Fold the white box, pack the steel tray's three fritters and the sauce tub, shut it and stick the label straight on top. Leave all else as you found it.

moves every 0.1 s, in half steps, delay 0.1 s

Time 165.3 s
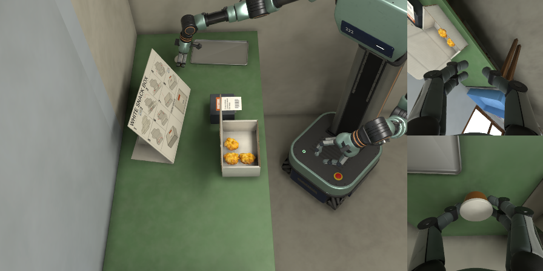C556 R452882617474597502497502400042t500470645i512530646m488530647e544810623 L588837446440579508555549432025t500522645i512480647m488480647e672839482

R556474422501498491500
R562476414499498492500
R564478413499498492500
R570478412500498494500
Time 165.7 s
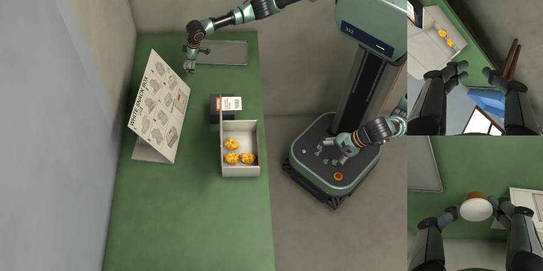C556 R464877600480598503498503400042t500470645i512530646m488530647e549815626 L588837446440579508555549432025t500522645i512480647m488480647e672839482

R569478416
R572478413499498498500
R569478416
R570478418497500499500
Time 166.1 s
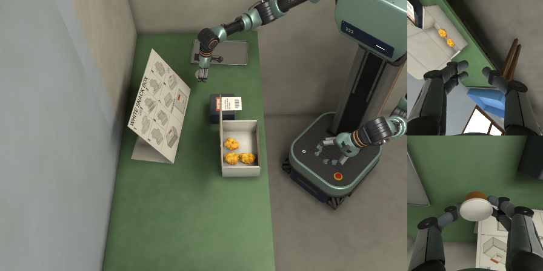C556 R479872582482598504500504400042t500470645i512530646m488530647e554821625 L588837446440579508555549432025t500522645i512480647m488480647e672839482

R572478417496500499500
R570480420496500499500
R570482418496502499500
R568486414494504500500
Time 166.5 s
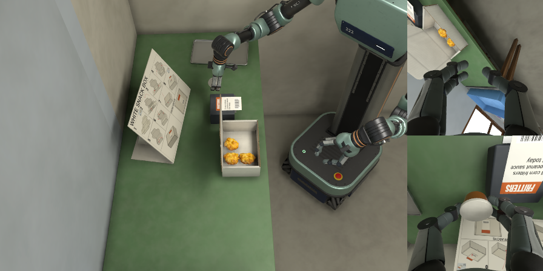C556 R494867564482598501499501400042t500470645i512530646m488530647e560829617 L588837446440579508555549432025t500522645i512480647m488480647e672839482

R567488410494504500500
R558492409493506498500
R550496403492508496500
R544500399494510494500
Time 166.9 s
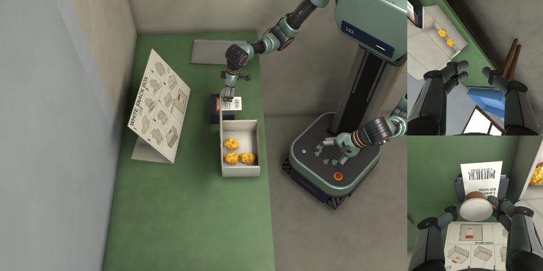C556 R507865545483599497495496400042t500470645i512530646m488530647e568836601 L588837445440579508555549432025t500522645i512480647m488480647e672839482

R540502398496512493500
R537504395498512494500
R537508395502512493500
R538516397503514491500
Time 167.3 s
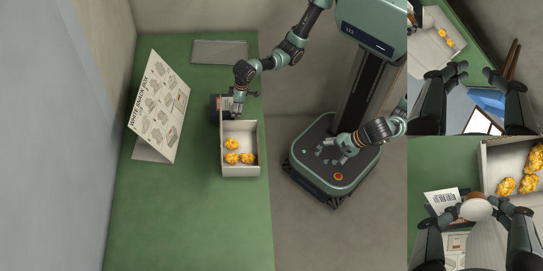C556 R515866522487599496486495401042t500470645i512530646m488530647e576837578 L588837445440579508555549432025t500522645i512480647m488480647e672839482

R536524400503514491500
R534532411504512492500
R529538427503510495500
R518552458501506497500
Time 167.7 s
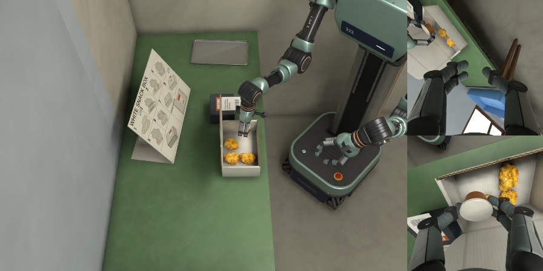C556 R522871502494600501477500403042t500470645i512530646m488530647e579830560 L588837445440579508555549432025t500522645i512480647m488480647e672839482

R504564486
R498570501
R497566503
R499550503
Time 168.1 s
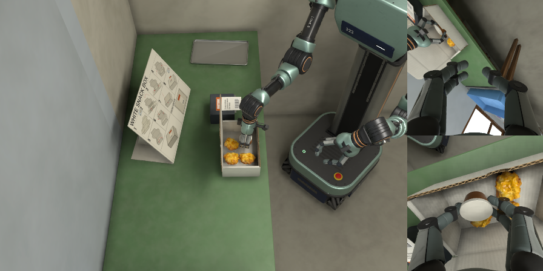C556 R523885498495600502475500403042t500470645i512530646m488530647e580828557 L588837446440579508555549432025t500522645i512480647m488480647e672839482

R501534502t500503499i500496499m500496499
R501516502t500501500i500499500m500499500
Rt500499500i500501500m500501500
Rt500498500i500503500m500503500
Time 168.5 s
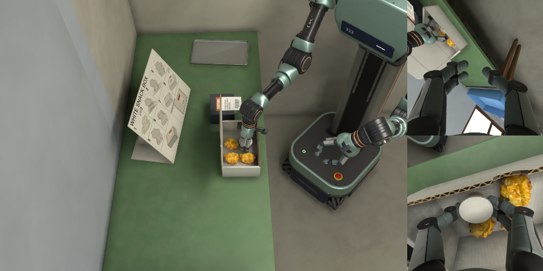C556 R523891498494600501475500403043t500470645i512530646m488530646e579828557 L588837445440579508555549432025t500522645i512480647m488480647e672839482

R501502502t500497500i500504500m500504500
Rt500496500i500504500m500505500
Rt500493500i500506500m500507500
Rm500505500
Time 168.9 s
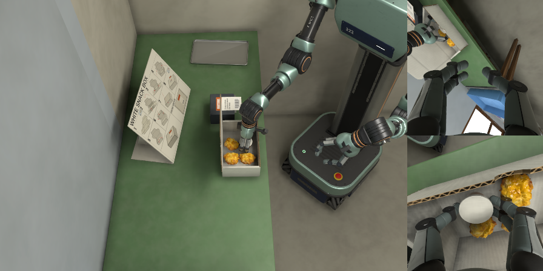C556 R523891498495600501475500403051t500466645i512534646m488534646e579828557 L588837445440579508555549432025t500522645i512480647m488480647e672839482

Rt500496500
hold
R501496502
R503472501
R505446503
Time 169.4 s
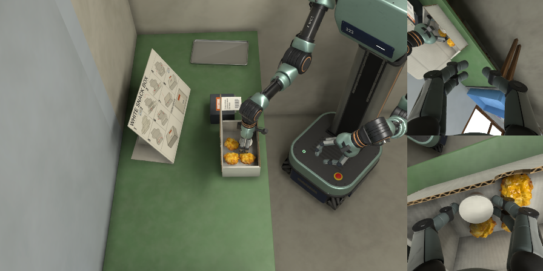C556 R523891498495600501475500403059t500461645i512538646m488538646e579828557 L588837445440579508555549432025t500522645i512480647m488480647e672839482

R505434503498498501500
R506434506497496503500
R508446516492490507500
R509458527489486510500
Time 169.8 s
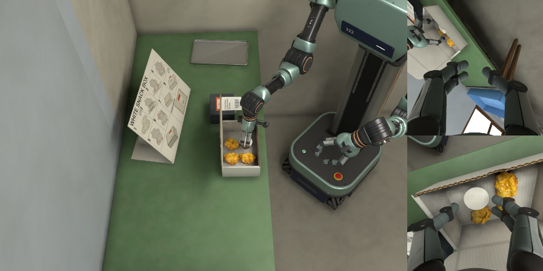C556 R524878499493600500477498403060t500461645i512538646m488538646e581829557 L588837445440579508555549432025t500522645i512480647m488480647e672839482

R510462537489484512500
R510460537488484515500
R511458539487482517500
R513462538488482515500
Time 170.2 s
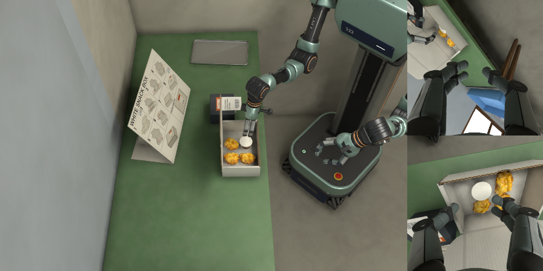C556 R525870504487599491486490401060t500461645i512538646m488538646e588836564 L588837446440579508555549432025t500522645i512480647m488480647e672839482

R508476525492488509500
hold
hold
R500500500
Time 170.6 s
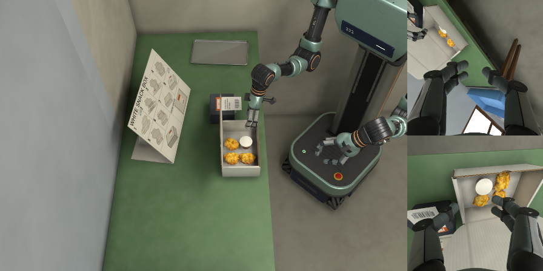C556 R527863510479596482498481402060t500461645i512538646m488538646e592839570 L588837446440579508555549432025t500522645i512480647m488480647e672839482

B500501499
B502505494
B505512483
R502502499 B510520471
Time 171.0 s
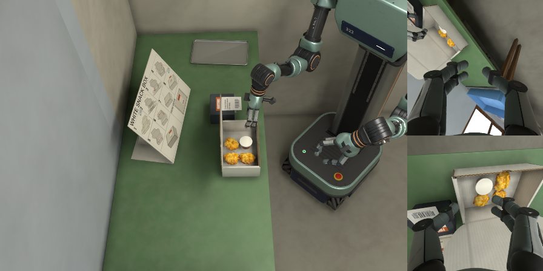C556 R526863510479596482497481402060t500461645i512538646m488538646e592839569 L588837446440579508555549432025t500522645i512480647m488480647e671839482

B514528459
B518536448
B521542439
B525547431
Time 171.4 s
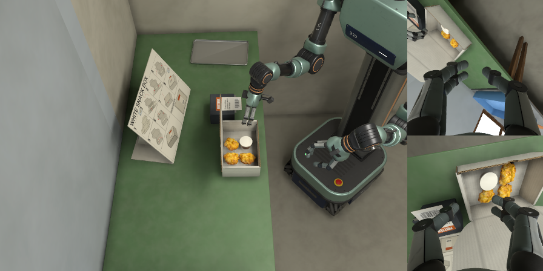C556 R524863514478596485486482403060t500461645i512538646m488538646e596839565 L578837443441579515547549426025t500522645i512480647m488480647e665839469

B527550427
B527552424
B528553421
B528552422
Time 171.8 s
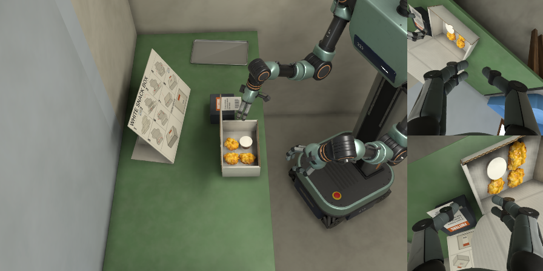C556 R521863522475596490466482408060t500461645i512538646m488538646e602839556 L558837440446579527530549418025t500522645i512480647m488480647e649839448

B528552423
B526549428
B523544435
B520539442
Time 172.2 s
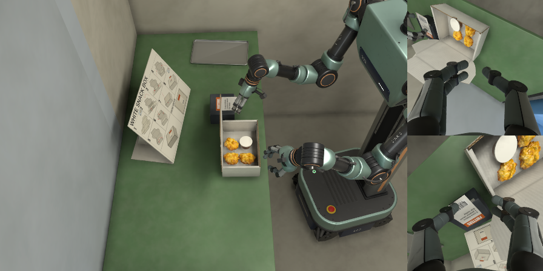C556 R519863530473596496446482418060t500461645i512538646m488538646e606839546 L537837443453579539511549413025t500522645i512480647m488480647e627838430

B517533451
B512524464
B508517474
B504509486
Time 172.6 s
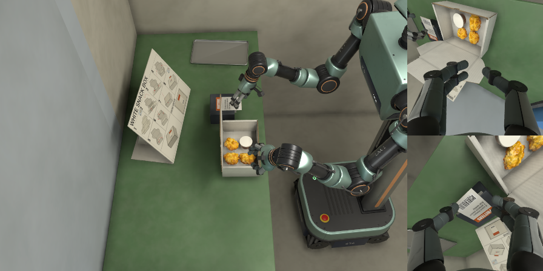C556 R519863536473596500434482427060t500461645i512538646m488538646e608839539 L524837447459579545498549413025t500522645i512480647m488480647e612839421

hold
hold
hold
hold
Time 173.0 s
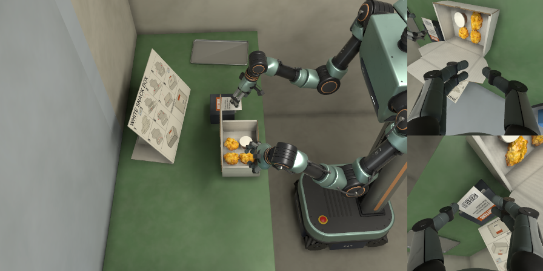C556 R520863537473596501433482428060t500461645i512538646m488538646e608839538 L522837448460579546496549413025t500522645i512480647m488480647e609839420

hold
hold
hold
R501498502498502501500t500501500i500499500m500499500 L501500502501498497500
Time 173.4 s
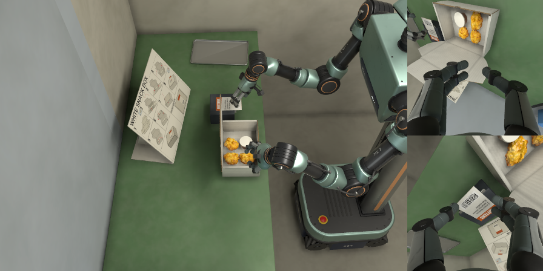C556 R520863537473596501433482428060t500461645i512538646m488538646e608839538 L522837448460579546496549413025t500522645i512480647m488480647e609839420

R494490502489510497500t500503500i500498500m500498500 L492496503506494487500
R489478504479518494500t500505500i500496500m500496500 L484492503513488477500
R483472506475522494500t500501500i500499500m500499500 L480490502516484472500
R483472506473522494500t500504500i500496500m500496500 L480490502516482472500
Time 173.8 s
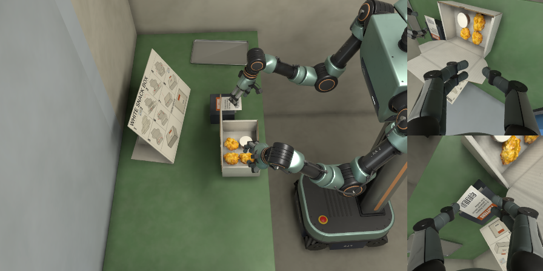C556 R518861537475597495428478435055t500464645i512536646m488536646e605838542 L521836449465580548504553415025t500522645i512480647m488480647e605836420

R487472504473522494500t500501500i500499500m500499500 L480490504516482472500
R487472504472524492500t500504500i500497500m500497500 L482490504518482471500
R485472505472524492500i500497500m500497500 L480490504518484471500
R483474506473522494500i500498500m500498500 L480490502516484472500
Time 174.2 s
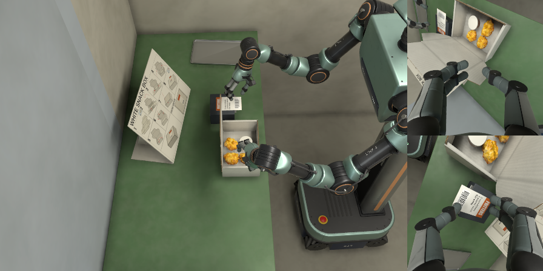C556 R515855538477595480417471453051t500466645i512534646m488534646e599835551 L516834449476580555527560424025t500522645i512480647m488480647e597831419

R483476506473522494500t500505499i500496499m500496499 L480488502516484472500
R482476504472522492500t500504500i500495500m500495500 L482488502515482470500
R480476504474522492500 L482490502515482470500
R480478504474522492500i500500501m500500501 L482490504516484472500
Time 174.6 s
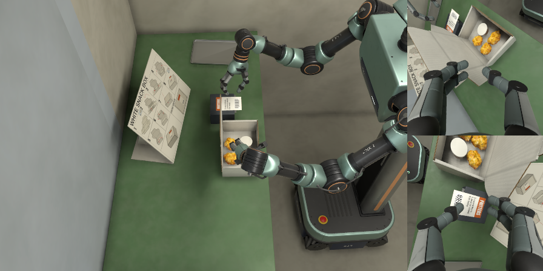C556 R511849539478591465409468474042t500471645i512530646m488530646e594832560 L512831450486578562549559436025t500522645i512480647m488480647e589824418

R478480503474524492500t500505500i500497500m500497500 L482490504516484472500
R478480503472524492500t500504500i500495500m500495500 L482490504516482472500
R475482502472522492500 L480490502515482470500
R475484502474522492500t500502500i500498500m500498500 L482490502515482470500
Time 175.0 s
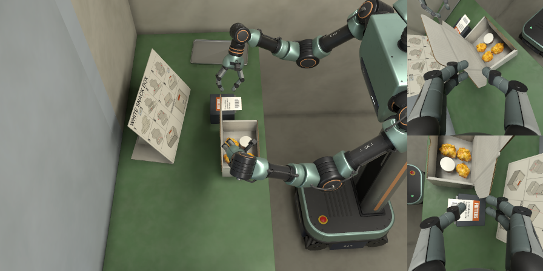C556 R506844539477585452404471496034t500475645i512526647m488526647e591828566 L508829451495572569568553450025t500522645i512480647m488480647e584818417

R473486502474522492500t500505499i500496499m500496499 L482490504514482472500
R477488501477522493500t500501500i500499500m500499500 L484490503514482472500
R485490501484514497500t500503499i500496499m500496499 L484490503516484472500
Rt500499500i500500501m500500501 L484490503515484470500
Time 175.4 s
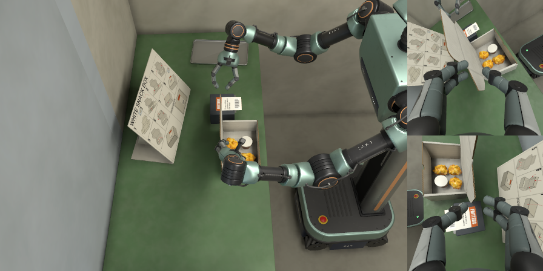C556 R500841539474577442403478514027t500478645i512523646m488523646e590825570 L504827452500566575583543463025t500522645i512480647m488480647e579812416

Rt500503500i500498500m500498500 L482490504515482470500
Rt500499501i500500501m500500501 L482490504516482472500
Rt500503499i500497499m500497499 L484490503516482472500
Rt500498501i500499500m500499500 L484490503513482470500
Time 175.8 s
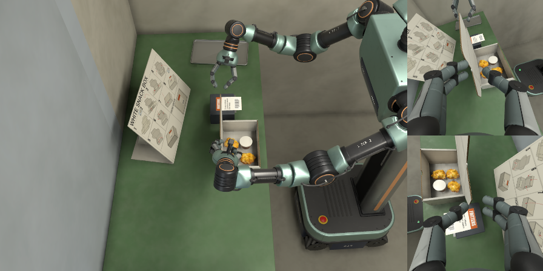C556 R499840539472575440404479519024t500480645i512521647m488521647e590825571 L499824453504555584595524480025t500522645i512480647m488480647e575805416

Ri500501500 L484490503513482470500
Ri500501500m500501500 L486490503515484474500
L492494501510490484500
hold
